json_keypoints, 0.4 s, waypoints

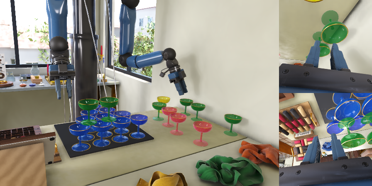R 432 -296 843, 54 -8 -84, 15 99 0, 28. L 439 360 791, 34 25 -90, -20 96 19, 28. Base. Camera 1281 -541 1070, -79 56 -24, 57 82 4
{"right": {"points": [367.2, -286.1, 943.3, 428.1, -320.1, 842.7, 435.5, -272.3, 842.7]}, "left": {"points": [397.6, 329.8, 899.8, 433.8, 383.1, 795.8, 443.6, 337.2, 786.6]}, "base": [0.0, 0.0, 0.000]}

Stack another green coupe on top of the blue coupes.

{"right": {"points": [367.3, -286.2, 943.2, 428.1, -320.4, 842.7, 435.6, -272.1, 842.6]}, "left": {"points": [404.2, 330.7, 852.3, 440.5, 384.2, 748.4, 450.2, 338.3, 739.1]}, "base": [-0.1, -0.1, 0.000]}
